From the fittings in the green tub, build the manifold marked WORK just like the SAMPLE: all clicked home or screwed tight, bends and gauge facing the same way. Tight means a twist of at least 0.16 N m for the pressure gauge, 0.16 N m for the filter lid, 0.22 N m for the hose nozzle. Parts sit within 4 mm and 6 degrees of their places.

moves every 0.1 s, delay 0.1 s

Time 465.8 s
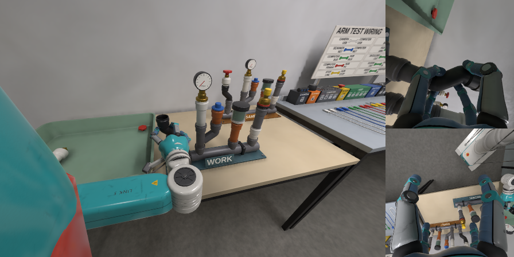C533 R593486289500600500427500568126t500427623i572500623m500572623r428500623e610440219 L485560341470503595411464473066t500540623i519500622m500461622r482500622e431549275 E543533

L500508500i468500479r532500478
L500500501500500500500
L500499501499500500500
R500499501
hold
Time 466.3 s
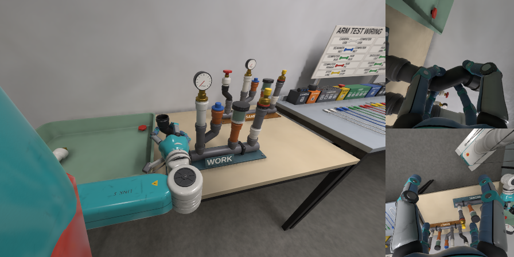C533 R593486289500600500427500568126t500427623i572500623m500572623r428500623e610440219 L485559341470503595411464473066t500540623i519500622m500461622r482500622e431549274 E543533

hold
hold
L501499500499500500500
hold
L500498501
hold
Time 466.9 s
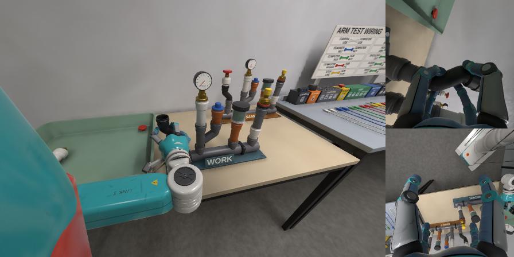C533 R593486289500600500427500568126t500427623i572500623m500572623r428500623e610440219 L485559341470504595411464474066t500540623i520500623m500461622r482500622e431549274 E543533

hold
L501499500t500487497i482500491m500519496r517500491
Lt500501500i499500500m500501500r501500500
Lt500501500i501500500m500499500r499500500
Lt500502500i502500500m500498500r498500500
L500498499t500503500i503500500m500497500r497500500
L501498496t500507500i512500500m500492500r488500500
L504498486t500512500i528500499m500489500r475500500
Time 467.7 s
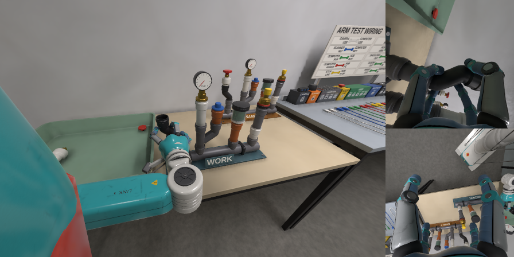C533 R593486289500600500427500568126t500427623i572500623m500572623r428500623e610440219 L486559340470504595411464474074t500545623i524500623m500457623r478500623e431549274 E543533

L505497475t500508500i523500499m500493500r476500500
L497497468500500498500t500501500i515500499m500499500
L486497467501500495500t500496500i505500500m500503500e486497473
L477498476504499490500t500494500e481495470
L471499488505498485500t500496500
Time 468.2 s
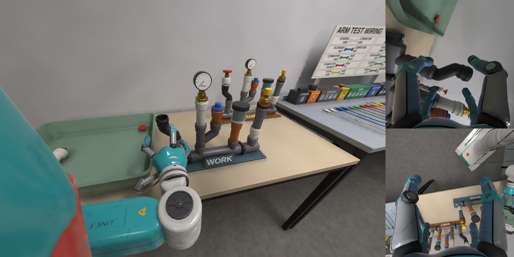C533 R593486289500600500427500568126t500427623i572500623m500572623r428500623e610440219 L483559326471504595409469473086t500551623i548500623m500451623r454500623e429549265 E543533

L467499495505497483500r499500500
L465500498504496482500
L464500499502496482500
L464499500501496482500
L464500502500496482500
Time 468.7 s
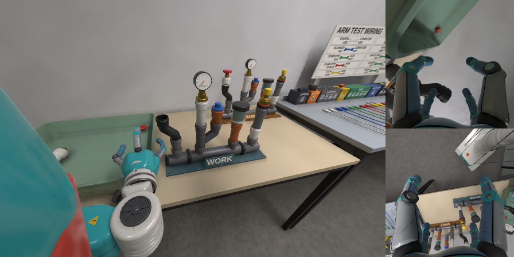C533 R593486289500600500427500568126t500427623i572500623m500572623r428500623e610440219 L465560324466508594406501466082t500548623i548500623m500452623r453500623e415544258 E543533

L463500504499495482500
L463500504498494482500
L464501505498494483500
L464501506497494483500
L464501507496493483500
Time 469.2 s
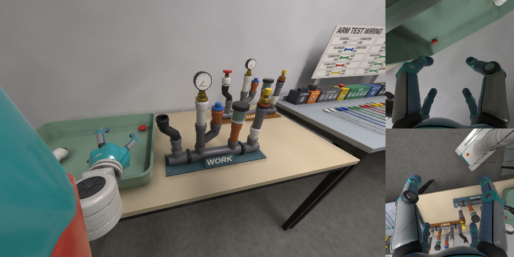C533 R593486289500600500427500568126t500427623i572500623m500572623r428500623e610440219 L445561327462522590415530457082t500548623i548500623m500452623r453500623e400536253 E543533

L465501507495492484500e478482497
L466500507495492484500
L467501508494492484500
L468501508494491485500
L468501509494491486500
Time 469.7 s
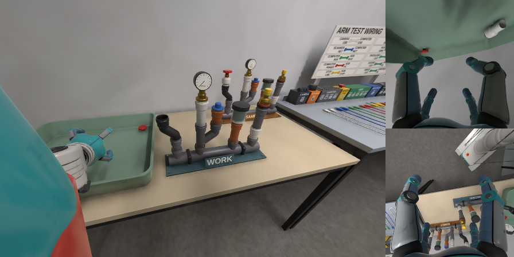C533 R593486289500600500427500568126t500427623i572500623m500572623r428500623e610440219 L427563331459542581435549442082t500548623i548500623m500452623r453500623e389526251 E543533

L469501509493491486500
L470502509493490486500
L471502509493489486500e488487503
L471502510493489486500e488487506
L472502510493489487500
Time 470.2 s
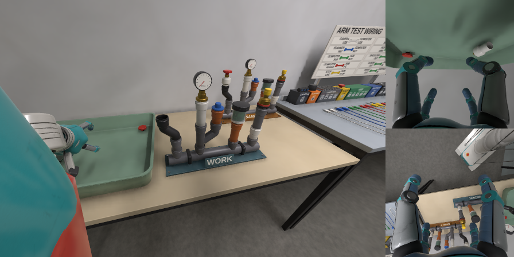C533 R593486289500600500427500568126t500427623i572500623m500572623r428500623e610440219 L410565336459562567462555426082t500548623i548500623m500452623r453500623e382518250 E543533

L473502510493489487500
L474503510493488488500
L475503509492487488500
L476503510492487488500
L477502510493487489500
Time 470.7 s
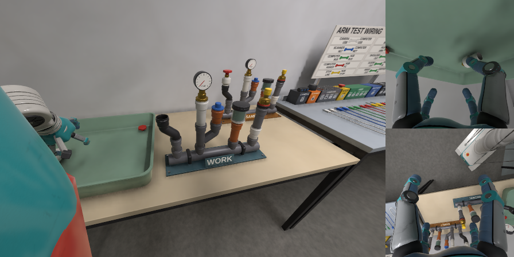C533 R593486289500600500427500568126t500427623i572500623m500572623r428500623e610440219 L396567340463579549493550413082t500548623i548500623m500452623r453500623e378514254 E543533

L478503509494487489500
L479503509494487489500
L480503509493487490500
L481503509493486490500
L481503509494485490500e500500517
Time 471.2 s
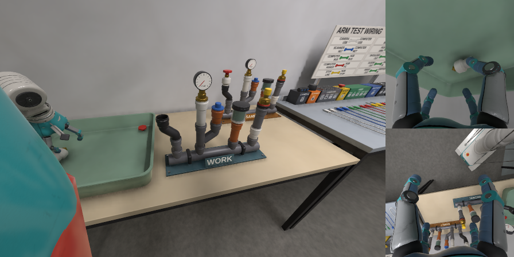C533 R593486289500600500427500568126t500427623i572500623m500572623r428500623e610440219 L385570345471591530524537410082t500548623i548500623m500452623r453500623e377514261 E543533

L482503509495485490500
L483504508495485491500
L485504508494485491500
L486504508494485491500e500499519
L487504507495485492500e500498518
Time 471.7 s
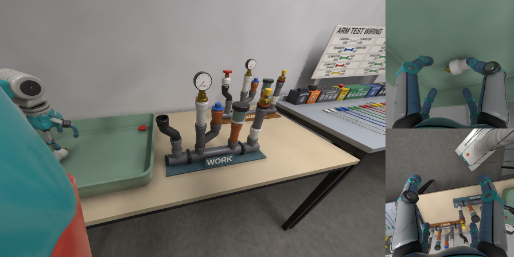C533 R593486289500600500427500568126t500427623i572500623m500572623r428500623e610440219 L376573349482598513554520418082t500548623i548500623m500452623r453500623e378515270 E543533

L487504506496484492500
L489504505496484492500
L491505504496484493500
L494505503496484493500
L496505502496485494500
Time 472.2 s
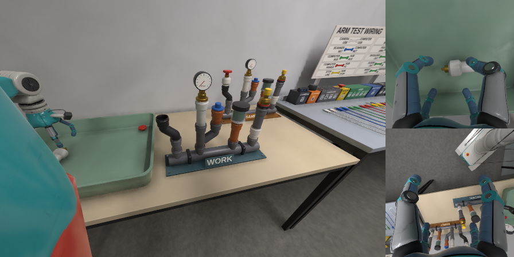C533 R593486289500600500427500568126t500427623i572500623m500572623r428500623e610440219 L371577352495600501578504437082t500548623i548500623m500452623r453500623e379516279 E543533

L497502501498491496500
L499500500500496498500
L500499500500499500500
hold
hold
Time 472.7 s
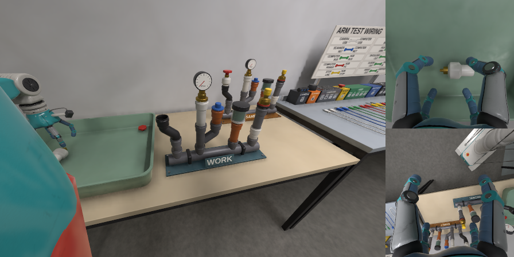C533 R593486289500600500427500568126t500427623i572500623m500572623r428500623e610440219 L370578353500600498585499447082t500548623i548500623m500452623r453500623e381517282 E543533

hold
L494507498500501500500
L489517497
L490523497500501500500
L493524498500501500500
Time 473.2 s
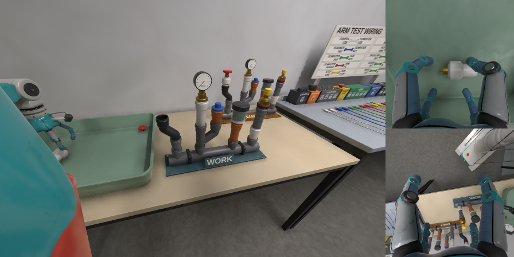C533 R593486289500600500427500568126t500427623i572500623m500572623r428500623e610440219 L368583352500600498584499446082t500548623i548500623m500452623r453500623e382518283 E543533

L497521499500501500500
L499516499
L499508499
hold
hold
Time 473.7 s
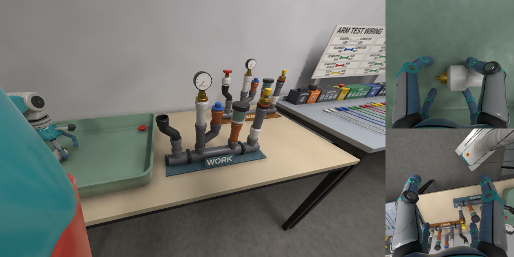C533 R593486289500600500427500568126t500427623i572500623m500572623r428500623e610440219 L366592351500600498584498445082t500548623i548500623m500452623r453500623e384521285 E543533

L500498500
Lt500496500i496500500m500505500r504500500
Lt500495500i495500500r505500500
Lt500495500i495500500m500505500r505500500
Lt500495500i495500500m500505500r505500500
Lt500495500i495500500m500505500r505500500
Lt500495500i495500500m500505500r505500500
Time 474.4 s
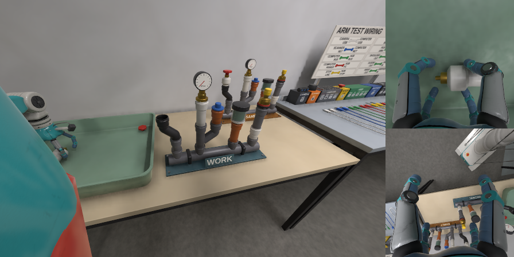C533 R593486289500600500427500568126t500427623i572500623m500572623r428500623e610440219 L366592351500600498584499445071t500542623i543500623m500458623r458500623e384521285 E543533

Lt500495500i495500500m500505500r505500500
Lt500495500i495500500m500505500r505500500
Lt500501500i495500500m500505500r500500501
Lt500501500i495500500m500505500r499500500
Li495500500m500505500
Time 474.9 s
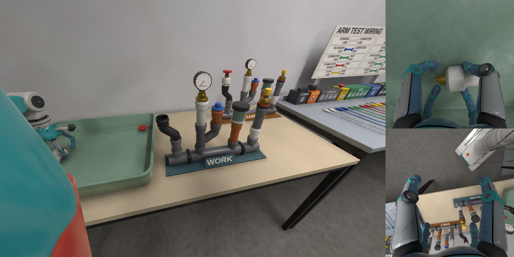C533 R593486289500600500427500568126t500427623i572500623m500572623r428500623e610440219 L366592351500600498584499445059t500537623i536500623m500465623r462500623e384521285 E543533

Li495500500m500505500
Li495500500m500504500
Li495500500m500504500
Li495500500m500504500
Li495500500m500504500
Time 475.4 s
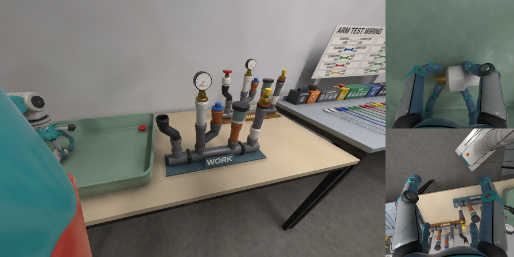C533 R593486289500600500427500568126t500427623i572500623m500572623r428500623e610440219 L366592351500600498584499445053t500538623i529500623m500471623r461500623e384521285 E543533

Li495500500m500504500
Li495500500m500505500
Li495500500m500505500
Li494500500m500501500
Lt500495499i493500497m500507498r507500499
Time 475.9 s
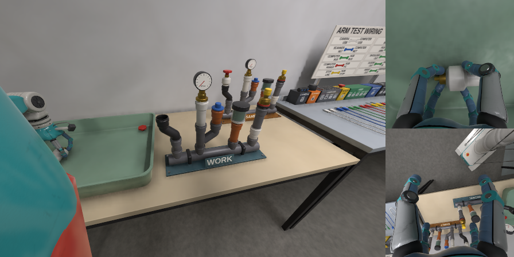C533 R593486289500600500427500568126t500427623i572500623m500572623r428500623e610440219 L366592351500600498584499445049t500538623i522500624m500476624r461500623e384521285 E543533

Lt500484496i480500490m500520490r522500494
Lt500476492i470500481m500532481r533500487
Lt500474490i468500478m500533478r535500484
Lm500532480r533500485
Lm500531480
L500496500
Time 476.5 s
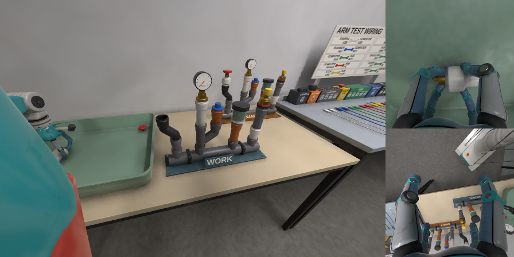C533 R593486289500600500427500568126t500427623i572500623m500572623r428500623e610440219 L366592351500600498584499445043t500535622i519500622m500479622r466500622e384521285 E543533

L500484500i469500479
L502470500
L512463505
L523463510501500500500
L532468513505498501500
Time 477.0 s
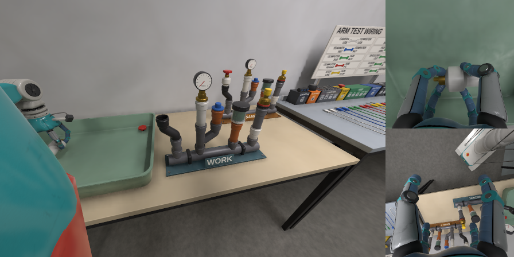C533 R593486289500600500427500568126t500427623i572500623m500572623r428500623e610440219 L370580353500600498584499445043t500534622i519500622m500479622r466500622e382518283 E543533

L535474513509497503500
L534479510513496505500
L532481508516495506500
L532482507517495506500
L533481506517495506500
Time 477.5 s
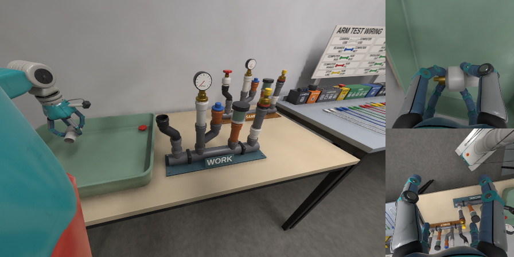C533 R593486289500600500427500568126t500427623i572500623m500572623r428500623e610440219 L387568360491598520586518453042t500534622i519500622m500479622r466500622e383521279 E543533

L533481505518496506500
L533481504518496507500
L534481503517496507500
L535481503517497507500
L536480502517497508500e515513499
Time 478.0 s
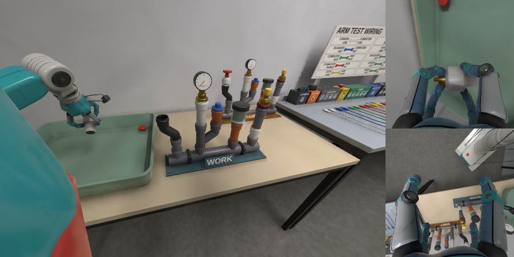C533 R593486289500600500427500568126t500427623i572500623m500572623r428500623e610440219 L405558363476584548586542470042t500534622i519500622m500479622r466500622e389529273 E543533

L537479500517498508500e516513501
L538479498518498508500e518514502
L539479497518499508500
L540477496517499508500
L541477494517500509500
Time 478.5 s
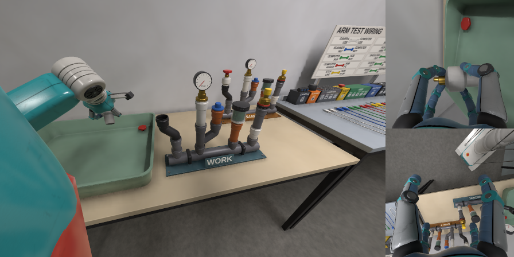C533 R593486289500600500427500568126t500427623i572500623m500572623r428500623e610440219 L426547363463560571578561489042t500534622i519500622m500479622r466500622e399536273 E543533

L543476492517501509500e522511510
L544475490517502508500e521510511
L544474487516504508500e521509510
L545475484515505508500e521508509
L544475481514507507500e520507507
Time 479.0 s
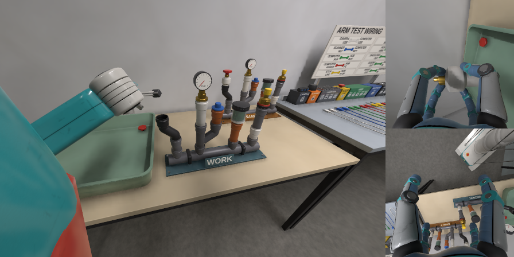C533 R593486289500600500427500568126t500427623i572500623m500572623r428500623e610440219 L452533357460527588567574508042t500534622i519500622m500479622r466500622e414544279 E543533

L543476479513508505500e518506505
L541477476512510503500m501531481e515505504
L539478474510512501500e511504502
L534482474508514499500e505502499
L527487477506515498500e499500497
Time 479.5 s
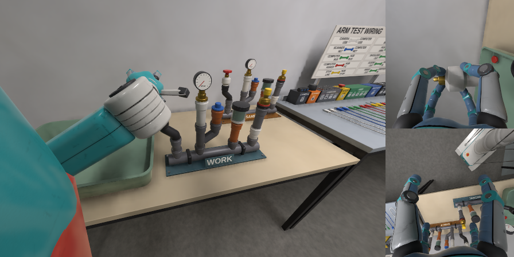C533 R593486289500600500427500568126t500427623i572500623m500572623r428500623e610440219 L473522346475508597565575511042t500534622i519500622m500479622r466500622e420546281 E543533

L518496482504514497500e490498496
L510502488502512495500m501531481r533499486e484495497
L505502494501507496500m501531481r533499486
L501500498501503499500i469499480m501531481r533499486
L500499499i469499480m501531481r533499486
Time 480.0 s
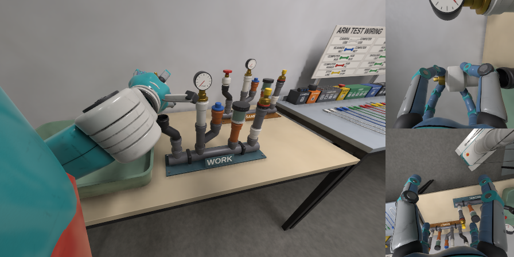C533 R593486289500600500427500568126t500427623i572500623m500572623r428500623e610440219 L481521339495503600571570501042t500534622i519500622m500479622r466500622e416545279 E543533

Li469499480m501531481r533499486
Li469499480m502531481r533499486
Li469499480m502531481r533499486
Li469499480m502531481r533499486
L499500500i469499480m502531481r533499486
L499503500499500500500i469499480m502531481r533499486
L499504500498500500500i469499480m502531481r533499486
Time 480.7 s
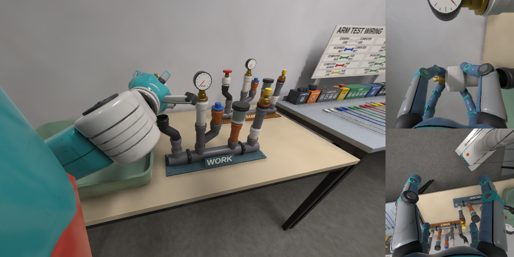C533 R593486289500600500427500568126t500427623i572500623m500572623r428500623e610440219 L481522339495503600571571501042t500534622i519500622m500479622r466500622e416544279 E543533

L499503500i469499480m502531481r533499486
L499503500499500499500m502531481r533499485
L499504500499500499500m502531481r533499485
L499504499499500500500m502531481r533499485
L499503499m502531481r533499485
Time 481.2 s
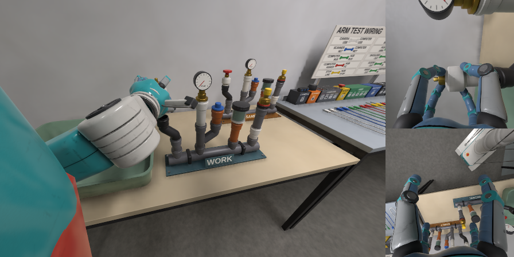C533 R593486289500600500427500568126t500427623i572500623m500572623r428500623e610440219 L481525340495505600571570500042t500534622i519500622m500479622r466500622e415544278 E543533

L500503499i469499479m502531481r533499485
L500504500i469499479m502531481r533499485
L500504500i469499480m502531481r533499485
L499503499i469499480m502531481r533499485
L499503499i469499480m502531481r533499485
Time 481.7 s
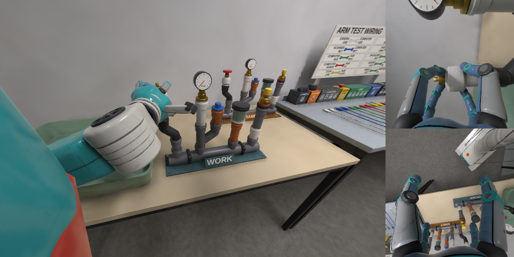C533 R593486289500600500427500568126t500427623i572500623m500572623r428500623e610440219 L481528340495506600571570499042t500534622i519500622m500479622r466500622e414544277 E543533

L500504499i469499479m502531481r533499485
L500504500i469499479m502531481r533499485
L500504500i469499480m502531481r533499485
L499504500i469499480m502531481r533499485
L499503499i469499480m502531481r533499485
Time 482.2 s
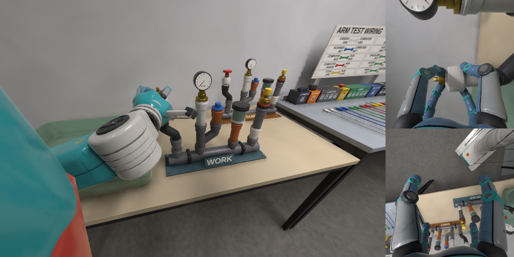C533 R593486289500600500427500568126t500427623i572500623m500572623r428500623e610440219 L481531340495506600571570499042t500534622i519500622m500479622r466500622e413544277 E543533

L499504499i469499479m502531481r533499485e498499502
L500506499i469499479m502531481r532499485e498499502
L500508500i469499480m503531481r532499486
L500510499i469499479m503531481r532499486
L500511499
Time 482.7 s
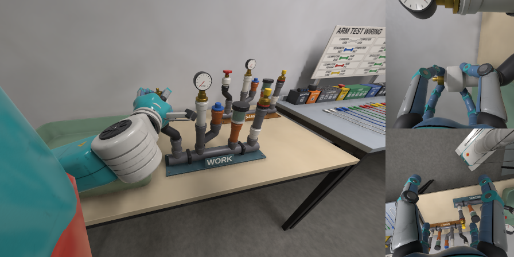C533 R593486289500600500427500568126t500427623i572500623m500572623r428500623e610440219 L481531340495504600572570501041t500533622i520500623m500479622r467500622e413544278 E543533

L500499501499500501500
L500498500498500501500
hold
hold
hold
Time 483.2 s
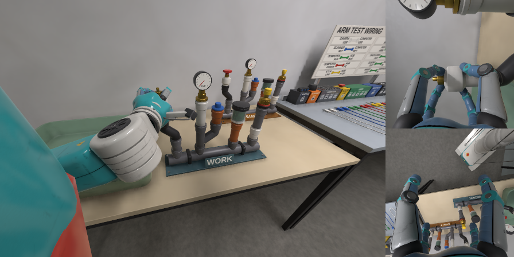C533 R593486289500600500427500568126t500427623i572500623m500572623r428500623e610440219 L481531340495505600572570500041t500533622i520500622m500480622r467500622e413544277 E543533

L500500500
L500499500499500501500
L500498499
hold
hold
hold
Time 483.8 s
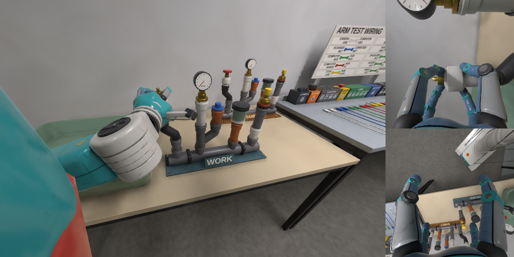C533 R593486289500600500427500568126t500427623i572500623m500572623r428500623e610440219 L481531340495506600571570500041t500533622i520500622m500480622r467500622e413544277 E543533

L499497499
hold
L500497499
L500497499
L501497498
L502498497
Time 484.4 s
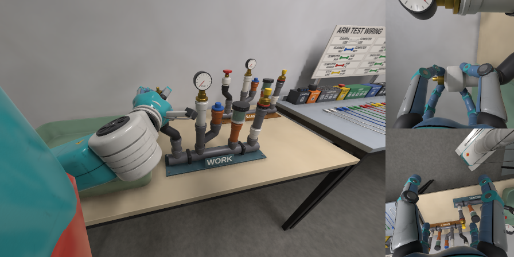C533 R593486289500600500427500568126t500427623i572500623m500572623r428500623e610440219 L481531339495506600571570500041t500534622i520500622m500480622r467500622e413544277 E543533

L501499498
L500501499
L500502500
L500502499
L500503499
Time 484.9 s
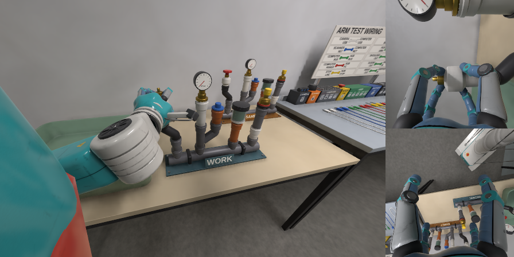C533 R593486289500600500427500568126t500427623i572500623m500572623r428500623e610440219 L481531339495505600571570500041t500533622i520500622m500480622r467500622e414544276 E543533

L500499500500500500500
hold
hold
hold
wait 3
L500499500499501500500
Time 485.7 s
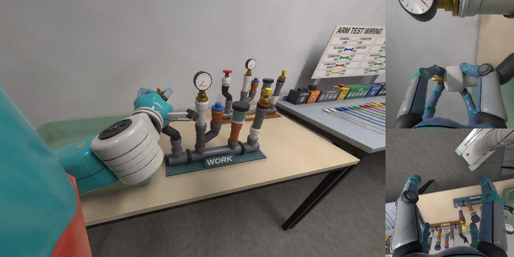C533 R593486289500600500427500568126t500427623i572500623m500572623r428500623e610440219 L481531339495505600571570500041t500533622i520500622m500480622r467500622e414544276 E543533

L500498500
L499498499499500501500
L499497499
L499497501
L497497503
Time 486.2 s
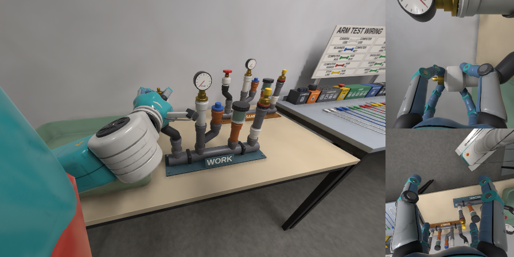C533 R593486289500600500427500568126t500427623i572500623m500572623r428500623e610440219 L481531339495506600570571499041t500533622i520500622m500480622r467500622e414544276 E543533

L496498504
L496499503
L498500501
L499501500t500477491i469501480m499530481r532501485
L500502500
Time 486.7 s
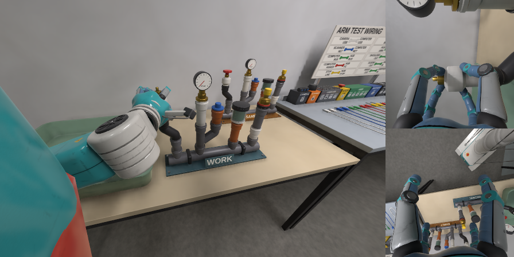C533 R593486289500600500427500568126t500427623i572500623m500572623r428500623e610440219 L480531340495506600571571499041t500533622i520500622m500480622r467500622e412543277 E543533

L500502500
L500502499
Li469501480m499530481r532501485
Li469501480m499530481r532501485
Li469501480m499530481r532501485
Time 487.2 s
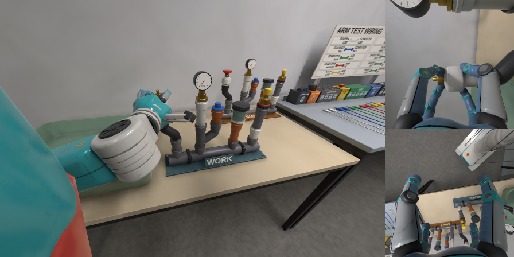C533 R593486289500600500427500568126t500427623i572500623m500572623r428500623e610440219 L480533340495506600571571499041t500534622i520500622m500480622r467500622e412543276 E543533

Li469501480m499530481r532501485
Li469501480m499530481r532501485
L499500500i469501480m499530481r532501485
L499502499500500499500i469501480m499530481r532501485
L499503499i469501480m498530481r532501485
L500503499i469501480m498530481r532501485
L500504499i469501480m498530481r532501485
L499504499i469501480m498530481r532501485
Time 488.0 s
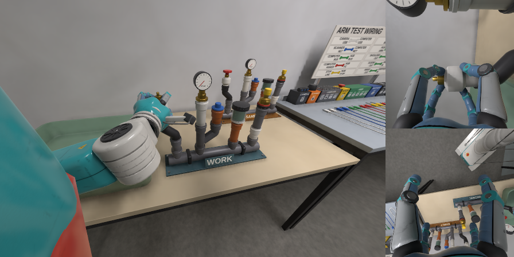C533 R593486289500600500427500568126t500427623i572500623m500572623r428500623e610440219 L480535340495506600571570499041t500534622i520500622m500480622r467500622e412543276 E543533

L499504499i469501480m498530481r532501485
L499504499i469501480m498530481r532501485
L500504499i469501480m498530481r532502485
L500504500i469501480m498530481r532502485
L499504500i469501480m498530481r532502485
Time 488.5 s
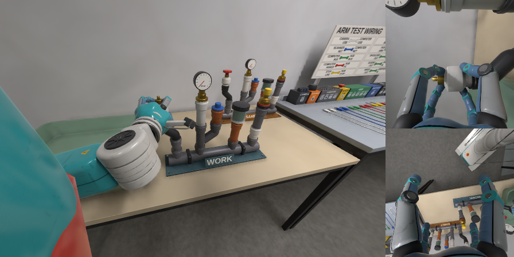C533 R593486289500600500427500568126t500427623i572500623m500572623r428500623e610440219 L480537340495506600571570499041t500533622i520500622m500480622r467500622e411543275 E543533

L499504500i469501480m498530481r532502485
L499505500i469502480m498530481r532502485
L499507500i469502480m498529481r532502485
L499508500i468502480m498530481r532502485
L499509500
